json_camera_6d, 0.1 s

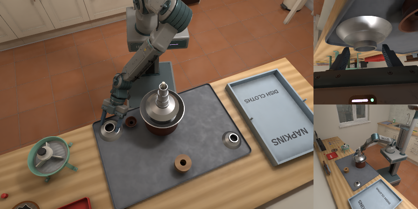R -223 102 951, -32 91 27, 90 38 -21, 71. Camera 929, 0 -48 -88
{"arm": {"position": [-0.223, 0.102, 0.951], "rotation": [0.293, -0.171, 0.941, 0.899, 0.383, -0.211], "gripper": 0.071}}

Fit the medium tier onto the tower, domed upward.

{"arm": {"position": [-0.224, 0.104, 0.951], "rotation": [0.294, -0.170, 0.941, 0.899, 0.383, -0.212], "gripper": 0.071}}
